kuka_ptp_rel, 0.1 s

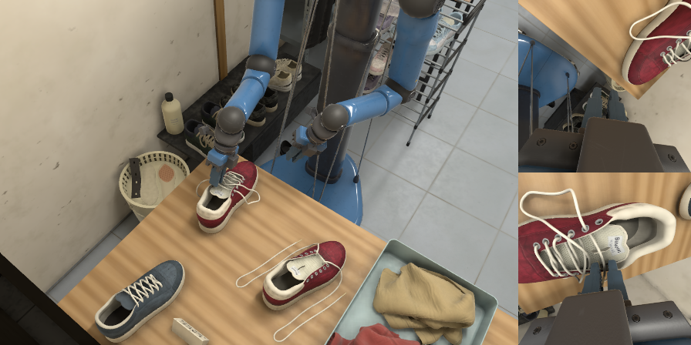R joints -18 13 96 -9 -92 -75, 564 -99 919, 33 -6 -94, 95 2 32, 13. L joints -17 -16 126 20 -91 53, 358 48 922, 20 -42 -88, 47 -75 46, 12. Torso joints 739. Base. Camera 1162 424 2039, -50 -31 -81, -55 84 2

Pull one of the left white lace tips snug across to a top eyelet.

R: PTP_REL {A1 -0.02, A2 -0.03, A3 0.04, A4 0.02, A5 0.00, A6 0.09}
L: PTP_REL {A1 -0.05, A2 0.00, A3 0.01, A4 -0.03, A5 0.01, A6 0.04}
